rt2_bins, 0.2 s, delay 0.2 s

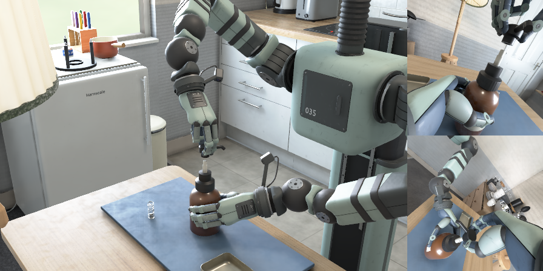R 478 -23 1010, 0 1 -100, 29 96 1, 18, tips 13 24 104, 19 55 105, 6 55 105, -9 35 48. L 478 -21 873, 18 -92 -34, -98 -19 0, 60, tips 13 -4 105, 18 -77 105, 4 -77 105, -11 -76 102. Base. Camera 1004 659 1417, -56 -73 -40, -79 61 0

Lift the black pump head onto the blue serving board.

0 128 128 133 128 128 119 243 128 128 128 128 128 128 128 128 128 128 128 128 128 128 129 128 128 128 111 128 128 128 128 128 128 128 128 128 128 128 128 128 128 128
